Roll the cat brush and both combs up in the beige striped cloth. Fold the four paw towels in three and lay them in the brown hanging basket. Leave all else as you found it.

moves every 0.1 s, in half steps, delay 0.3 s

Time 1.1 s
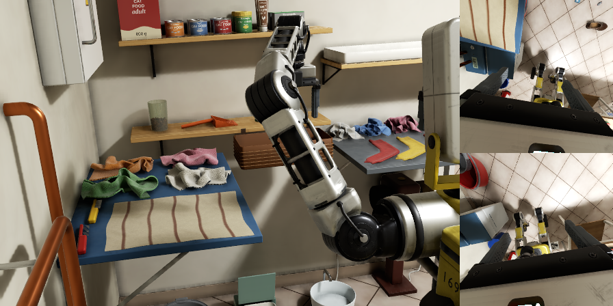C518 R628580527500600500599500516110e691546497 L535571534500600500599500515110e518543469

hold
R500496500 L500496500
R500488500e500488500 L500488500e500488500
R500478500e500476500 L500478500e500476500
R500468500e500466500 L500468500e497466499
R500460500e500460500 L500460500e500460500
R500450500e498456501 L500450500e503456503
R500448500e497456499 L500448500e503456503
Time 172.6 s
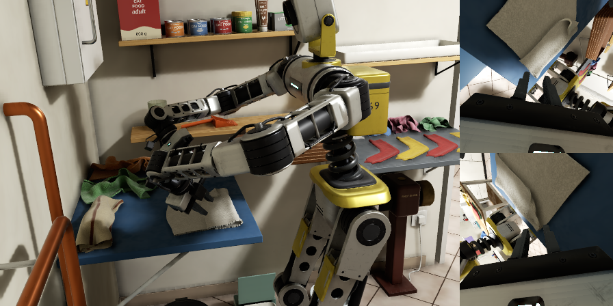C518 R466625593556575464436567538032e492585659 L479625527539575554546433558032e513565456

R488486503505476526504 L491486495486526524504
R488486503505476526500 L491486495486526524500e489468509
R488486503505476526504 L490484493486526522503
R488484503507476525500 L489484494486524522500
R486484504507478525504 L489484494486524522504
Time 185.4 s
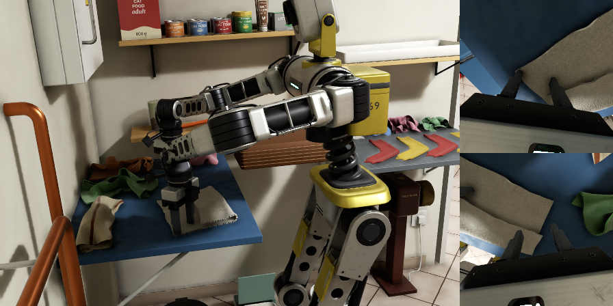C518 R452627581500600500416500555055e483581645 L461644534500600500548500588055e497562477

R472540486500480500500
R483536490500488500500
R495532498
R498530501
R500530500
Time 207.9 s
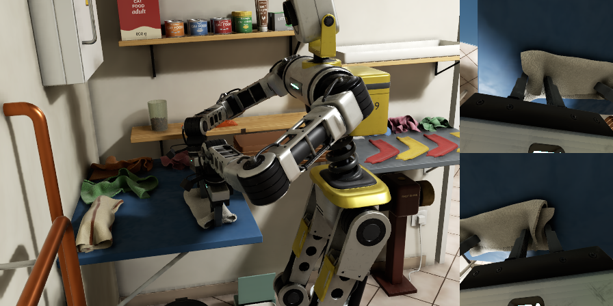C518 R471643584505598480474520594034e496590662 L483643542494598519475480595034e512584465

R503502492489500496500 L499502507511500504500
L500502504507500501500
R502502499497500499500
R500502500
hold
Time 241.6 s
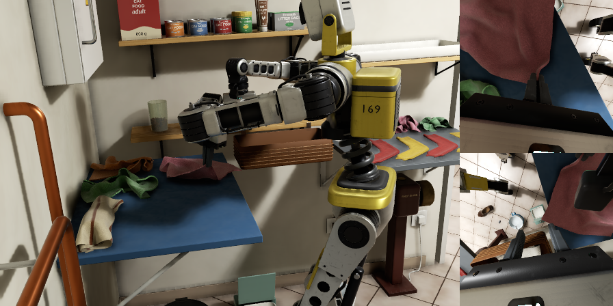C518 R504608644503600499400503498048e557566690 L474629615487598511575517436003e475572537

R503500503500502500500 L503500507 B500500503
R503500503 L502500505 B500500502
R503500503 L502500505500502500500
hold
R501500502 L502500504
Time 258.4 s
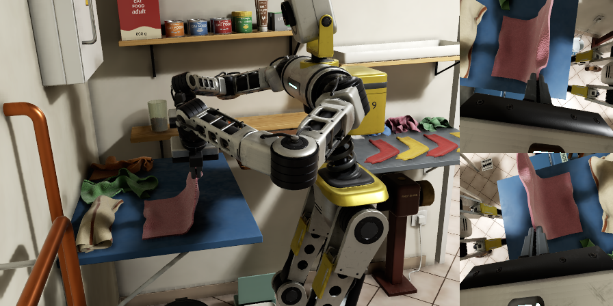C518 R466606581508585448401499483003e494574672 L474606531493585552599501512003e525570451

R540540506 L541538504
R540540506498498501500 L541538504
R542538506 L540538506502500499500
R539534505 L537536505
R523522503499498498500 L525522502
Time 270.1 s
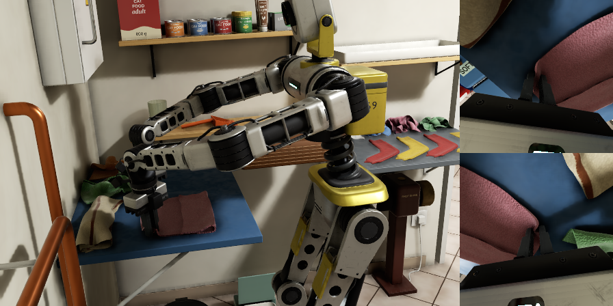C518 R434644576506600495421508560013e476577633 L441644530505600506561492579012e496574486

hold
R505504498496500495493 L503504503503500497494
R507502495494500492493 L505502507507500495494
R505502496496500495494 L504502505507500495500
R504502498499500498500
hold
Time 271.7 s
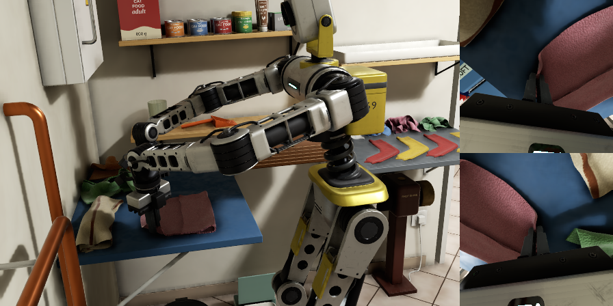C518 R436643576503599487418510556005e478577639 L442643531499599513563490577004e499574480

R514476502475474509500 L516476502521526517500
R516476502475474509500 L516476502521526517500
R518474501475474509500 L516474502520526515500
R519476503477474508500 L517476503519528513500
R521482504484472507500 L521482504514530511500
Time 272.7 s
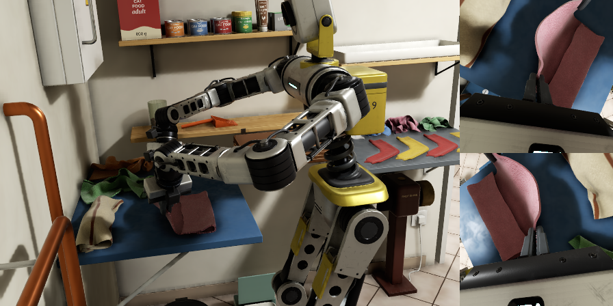C518 R444630577497586449401504513004e489578663 L451630532481586548591496542004e516574459

R526498504496472515500 L528498503500530515500
R526506504498476525500 L526508504493524525500e519494483
R526510504500478530500 L526512504491520530500
R524510505498480531500 L523510503491520530500
R523512503498480531500 L523510503491520530500
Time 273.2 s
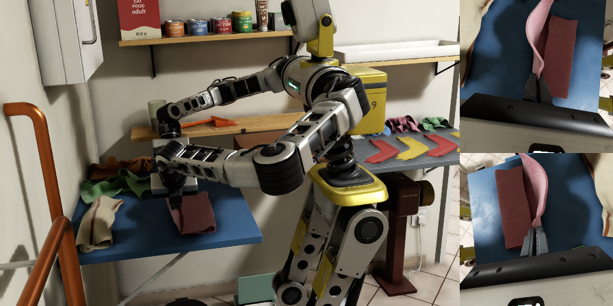C518 R451627578506582443401496484004e491578667 L458627533490582556599504512004e519575456

R525512502500480530500 L524510505491520530500
R523512503502482530500 L523512503491518530500
R519514503503486531500 L519514503489516529500
R516516502503486531500 L516516502486516528500
R517516503505486531500 L516516502486516528500
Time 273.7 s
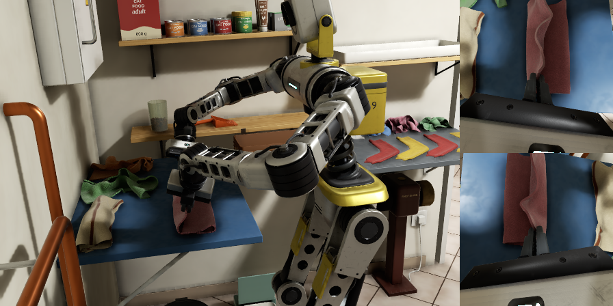C518 R458630579494582443412469465004e497579673 L465630534477582553595531493004e525575452

R517514503505484531500 L516516502487514530500
R517516503505486531500 L517516503489514529500
R512514501503488527500 L514512502490512526500
R508510499502492525500 L507510501489508525500
R505510502502494523500 L504510500490506522500
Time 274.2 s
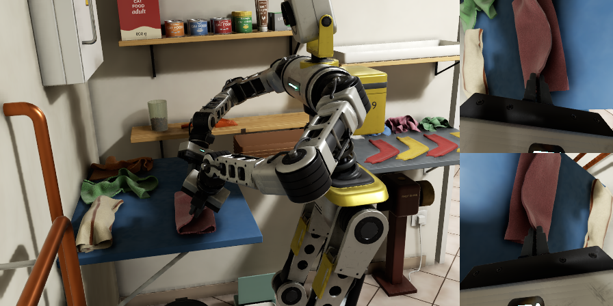C518 R463634580478580444430447452004e502580677 L469634535462579548581553475004e530577450

R505510502502494523500 L504510500490508522500
R505508502504494524500 L506508499490508522500
R506508499503494523500 L504508500490506522500
R502506499502496514500 L503506501
R500502500
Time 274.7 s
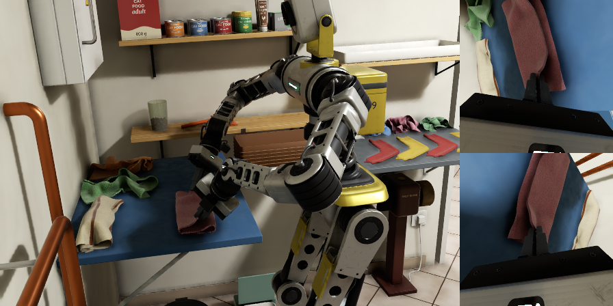C518 R465637580464574443449434446004e506583679 L472637535449574544565567463004e534581449

L500500500
hold
R500500500500500500506 L500498500498500501510
R500498500 L498498501498500501506
R499494498500500500515 L498496501500500500504
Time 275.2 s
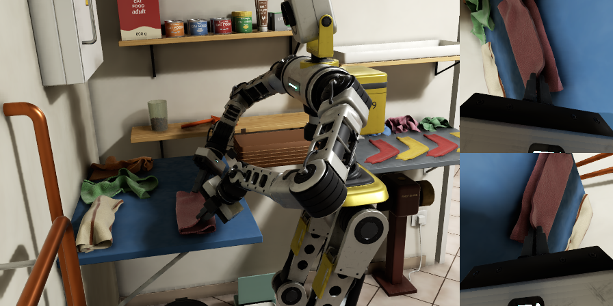C518 R466638580458571443458429443004e508585680 L473638535443571542557571458004e536584449

R499494498 L498494501
R499494498500500500509 L498492501500500500516
R499494498 L498494501
R500494500 L500494500
R505496507 L509496496
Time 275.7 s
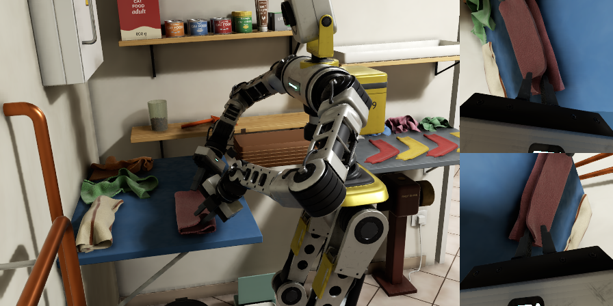C518 R466637580458571443458429443028e508585679 L472637535443571542557570458028e536583450

R509496516 L515498489
R513498519 L518498486
R515498520 L518498486
R515498520 L520498487
R514498518 L520500487
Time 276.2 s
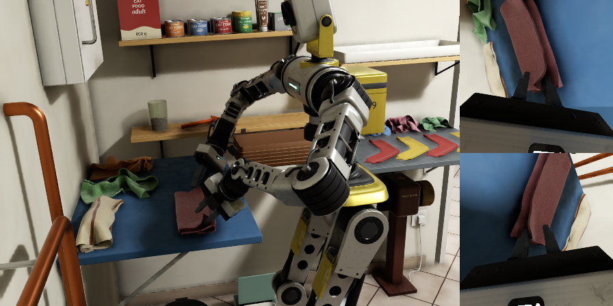C518 R468636582458571443458429443028e510583682 L475636534443571542557570458028e538582448

R514500518 L519500487
R512498517499502498500 L517496488502498499500
R506486513498512495500 L510484489504488494500
R501472506497522488500 L504472494507478490500
R499468503497528484500 L498468496508472488500
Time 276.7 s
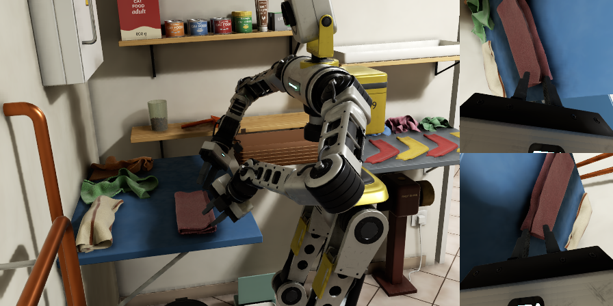C518 R471636587458571444458429443028e513580685 L479636530443571542557570458028e543580446

R498466501497530484500 L497466499508472488500
R499466503496528486500 L499466498508472488500
R499470503496528486504 L501470497507470486504
R496482502495532485500e478504486 L497482497507468486500
R493496499496534482503 L491496500509466485505e469508514
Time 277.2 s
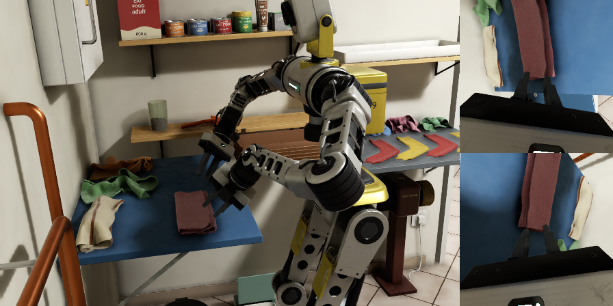C518 R471628588455574451439434457028e513579685 L480628529442574534571566476028e543579445

R491502500496534482500 L491504500511466484500
R491504500496534482503 L492504497509466485504
R491504500496534482500 L492502497508466483500
R491502500496534482504 L493502499509466485503
R491502500495534485500 L493502499509466485500
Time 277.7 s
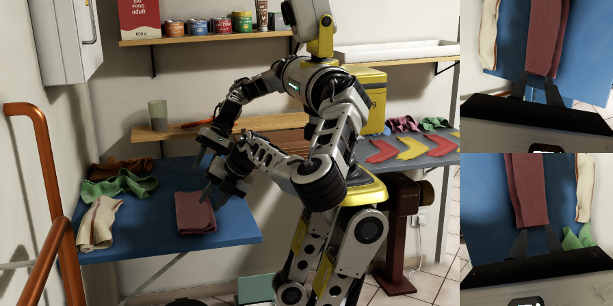C518 R470625589453581463418445484038e507582680 L479625528444580521583555508038e535581449

R495502498495534485503 L493504499511464484503
R494504501496536482500 L493502499511464484500
R494502501496536482503 L494502501508466483504
R493502499496534482500 L494502501508466483500
R493502499495534483503 L493502499509466485503
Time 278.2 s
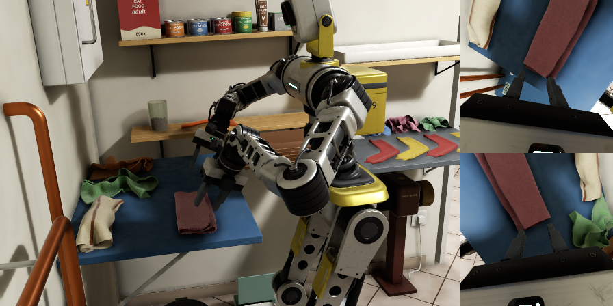C518 R468626588456586474410458511045e502586675 L477626528450586513583542538044e530584453

R495502498495534483500 L495502498509466485500
R495502498496534482504 L496504500509466485503
R493502499496534482500 L494504501511464484500
R495502498497534484503 L494502501511464484503
R495502498497534484500 L496500500509466485500
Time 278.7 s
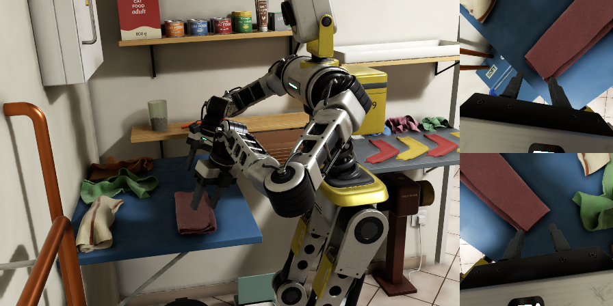C518 R466626588465592483413474542055e498589668 L475626528461592506571526565054e524587458

R495502498495534483503 L496502502509466485504
R495502498495534483500 L495502502509466485500
R495502498496536482504 L495502502508466483503e486502513
R494502496496536482500 L496502500508466483500
R496502495495534483503 L495502502511466484503
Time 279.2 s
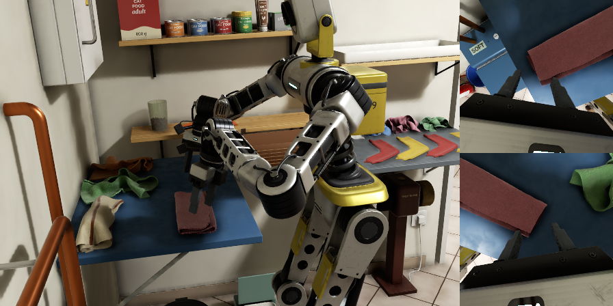C518 R465627588476596489428490569061e495592662 L474627528473596503548510587061e520590463

R497502497495534483500 L495502502511464484500
R497500497495534485503e493500488 L495502502509464485504
R497502497496534482500e488486497 L495500502509466485500
R494502496496534482503 L495500502509466485503
R494500496496534482500 L495500502509466485500
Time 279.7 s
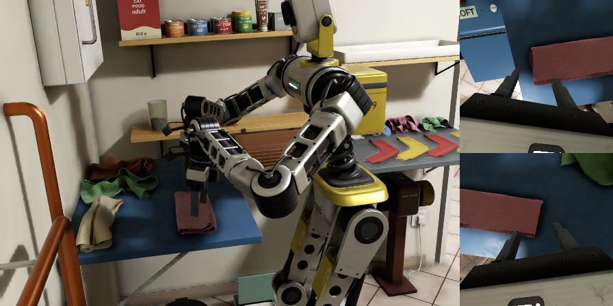C518 R463627587489599491454503589071e493594657 L472627528487599505517497598071e518591466

R496500495495532485500 L495502502509468485500
R498500496498520490500 L496500502505480491500
hold
R500500500
hold
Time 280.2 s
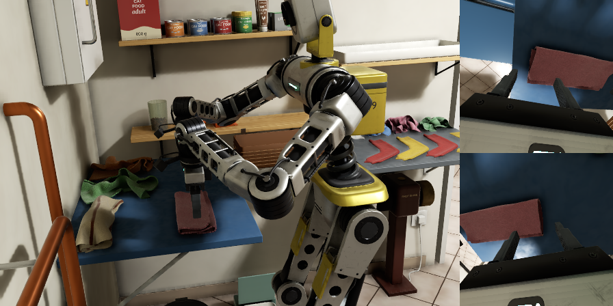C518 R462628586501599489484511598074e491594655 L471628529498599511486489598074e516593469

R500504500 L500502500
R501514497 L499514503
R500526496 L500528504502500499497
R499532494 L500534504502500499497
R501534493498500501497 L497534503
R501534493 L498532505
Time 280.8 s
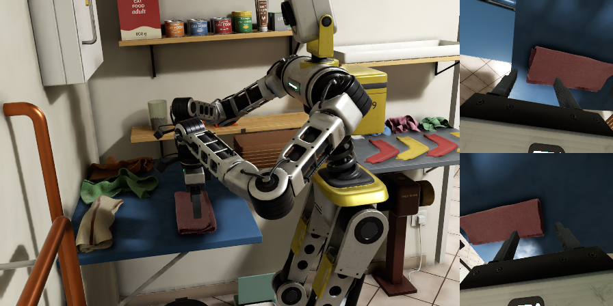C518 R462629585502599489485511598074e491594654 L471629529498599511485489598074e516594470

R502534495 L501532506
R502532495 L498532505
R502530495 L499532503
R500522496 L499522503
R499514498e498498501 L498514501
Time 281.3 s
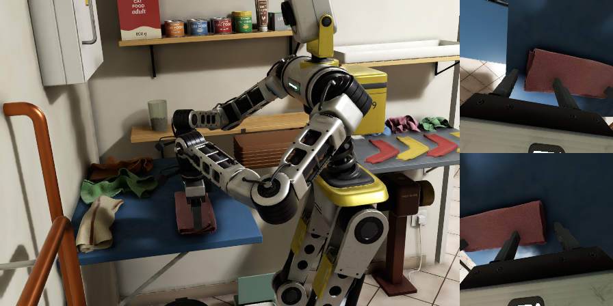C518 R463638584502599488485512598071e493598654 L471638531499599512485488598071e518597471

R500508500 L500510500
R498508501500500500493 L501508502501500502493
R501506497499500498500 L500506504
R502504495497500499489 L500504504502500499491
R502502495 L500502504502500499500
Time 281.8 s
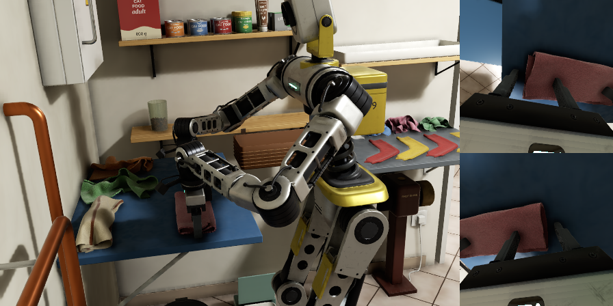C518 R463643583502599488485512598071e494599653 L470643531499599512485488598071e519599472

R500502496497500499493 L500502504502500499493
R501502493497500499500 L499502507504500500500
R499502494497500499494 L499504507504500500494
R501502493496500500500 L499502507
R501502493496500500494 L499502507503500501494
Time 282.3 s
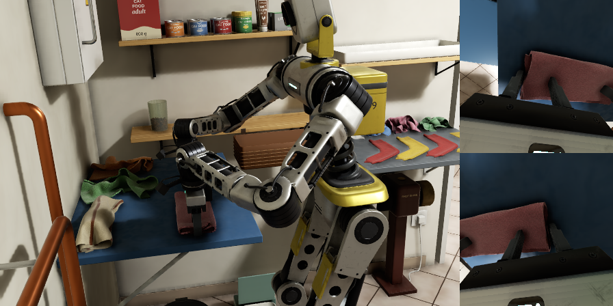C518 R463644582502599486485515598052e494599653 L470643533498599514485486598051e519600472

R501502493496500500500 L500502509504500500500
R501502493495500498494 L501502506506500499494
R501502493495500498500 L499502507506500499500
R502502495495500498494 L499504507507500501494
R501502493493500499500 L500502509507500501500
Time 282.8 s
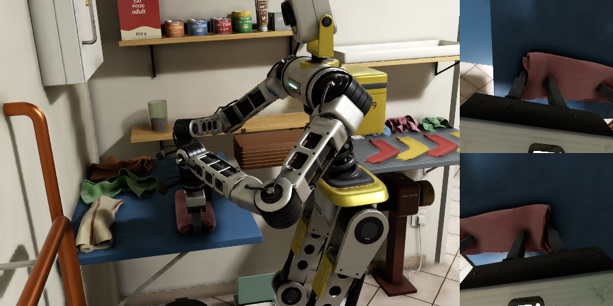C518 R463644580502598482485518597040e495600653 L470643535497598518485482597039e520601472

R501502493490500498493 L501502506509500500494
R501502493488500499500 L499502507512500501500
R502502495488502499500 L498502505512500501500
L500502504
R499502498497500499500
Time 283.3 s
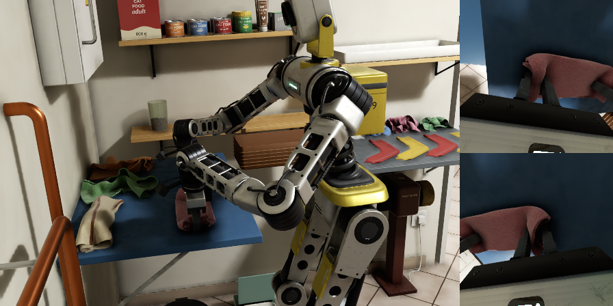C518 R463643578504597475485525596022e496601654 L470643537496597525485475596022e521602472

R499502498
hold
R499502498500500500492 L500502500500500500491
L501502502
R501502497 L499504503
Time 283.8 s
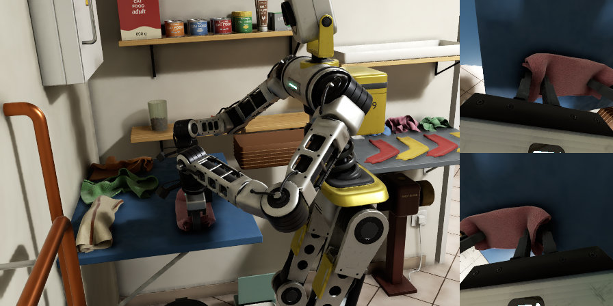C518 R464643577505595470486531594022e497601655 L469643537495595530486470594022e523602471

L499504503
hold
R501504497500500500492 L501502502500500500492
hold
R501506497500500500494 L499504503500500500494
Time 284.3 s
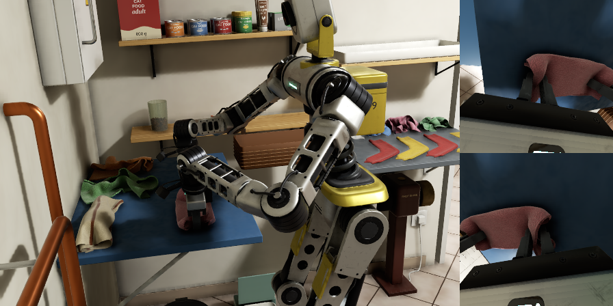C518 R464643577504595470486531594016e497601655 L469643537495595530486470594016e523602471

R500506496500500500494 L499504503499500498494
R501506497502500499495 L499504503499500498494
R501508497501500497495
R499508498499500498495
hold
